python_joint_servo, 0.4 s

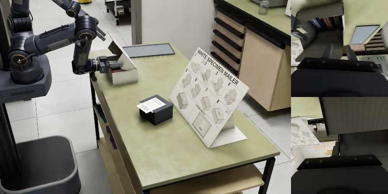R joints 16 62 13 126 -5 -94 -31, 541 -175 943, 100 -5 -7, 5 100 2, 2. L joints -72 41 -52 116 -5 5 18, 498 19 1029, 66 -11 -74, 25 97 8, 45. Torso joints 548. Base. Camera 140 -1739 1740, 28 80 -53, 94 -33 0
right.servo_j([0.275, 1.087, 0.231, 2.201, -0.085, -1.642, -0.541])
right.gripper.move(0.002)
left.servo_j([-1.257, 0.714, -0.902, 2.033, -0.090, 0.080, 0.320])
left.gripper.move(0.045)
torso.move(0.548)
base.move(0.000, 0.000, 0.000)

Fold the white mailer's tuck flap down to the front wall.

right.servo_j([0.276, 1.090, 0.231, 2.200, -0.090, -1.648, -0.537])
right.gripper.move(0.000)
left.servo_j([-0.934, 0.518, -0.508, 1.751, -0.176, 0.585, -0.181])
left.gripper.move(0.055)
